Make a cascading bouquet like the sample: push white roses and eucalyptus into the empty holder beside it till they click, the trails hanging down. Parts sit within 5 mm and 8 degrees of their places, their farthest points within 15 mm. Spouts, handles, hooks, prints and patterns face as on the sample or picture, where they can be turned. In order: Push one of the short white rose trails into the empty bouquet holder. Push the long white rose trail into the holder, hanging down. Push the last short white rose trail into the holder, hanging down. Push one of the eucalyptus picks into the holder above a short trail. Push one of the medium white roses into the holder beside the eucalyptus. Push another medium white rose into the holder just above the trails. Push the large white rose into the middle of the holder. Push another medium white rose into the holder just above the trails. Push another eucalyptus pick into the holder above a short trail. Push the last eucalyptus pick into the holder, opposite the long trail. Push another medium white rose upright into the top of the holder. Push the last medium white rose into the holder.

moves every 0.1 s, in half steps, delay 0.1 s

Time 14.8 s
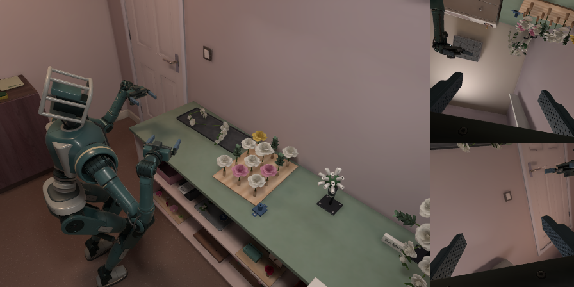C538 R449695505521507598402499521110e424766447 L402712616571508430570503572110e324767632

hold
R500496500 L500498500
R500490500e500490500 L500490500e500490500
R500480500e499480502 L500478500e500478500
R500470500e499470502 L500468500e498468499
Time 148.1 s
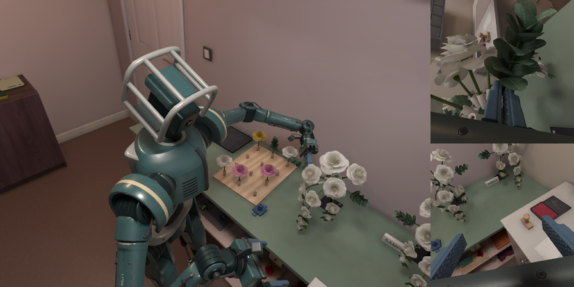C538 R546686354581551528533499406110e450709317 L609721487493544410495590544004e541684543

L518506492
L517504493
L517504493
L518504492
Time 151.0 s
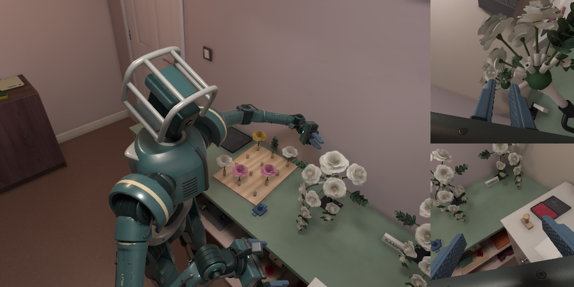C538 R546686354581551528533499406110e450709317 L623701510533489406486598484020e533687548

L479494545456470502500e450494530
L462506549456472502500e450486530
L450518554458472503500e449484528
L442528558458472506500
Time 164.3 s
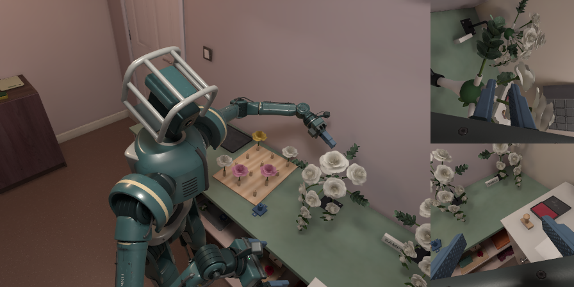C538 R546686354581551528533499406110e450708317 L632698501555535424478419446020e528681552

L467538538521486500500e450512520
L459536544526484504500e440524517
L449538556531480504500e433524516
L440546569537476506500e422522517
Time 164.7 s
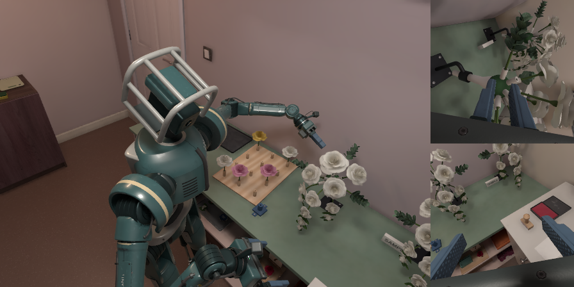C538 R546686354581551528533499406110e450708317 L624706510563548439485430430021e515686556

L432554578543474506500
L432564581544474501500
L435574581542474497500
L440584578538478493500e415552482
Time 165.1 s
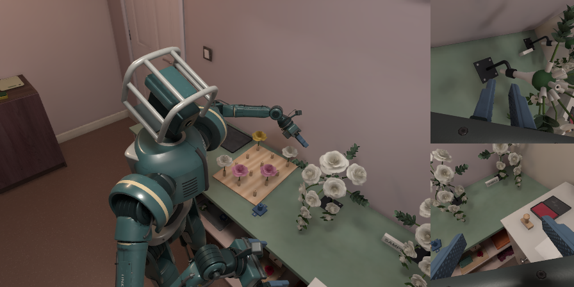C538 R546686354581551528534499406110e450709317 L611717525571562466499452412021e501689558

L447590573535482491500e420562470
L454594571533484486500e427556465
L458596567530486484500
L462598565529488482500
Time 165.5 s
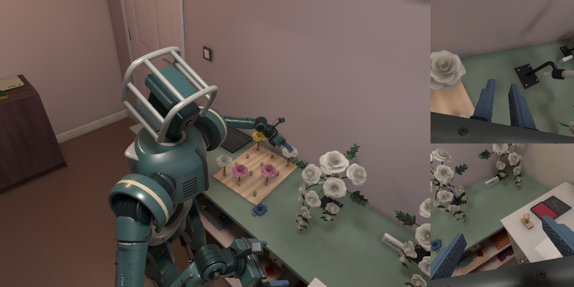C538 R546686354581551528533499406110e450709317 L600738542581559494510477403020e480703551

L469598563527490481500
L473598561527490481500
L480592554524492481500
L490576542519494485500
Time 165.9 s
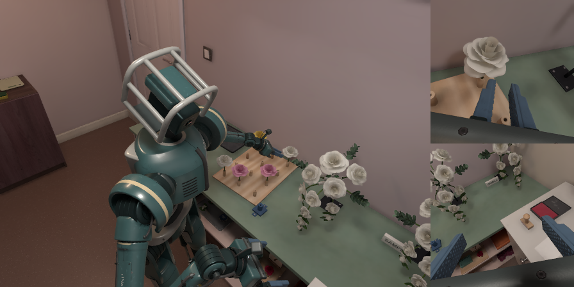C538 R546686354581551528533499406110e450709317 L594758556588546510514494401020e474714541

L499554531512496489500
L510536522508498494500
L517526514
L522514508501498498500
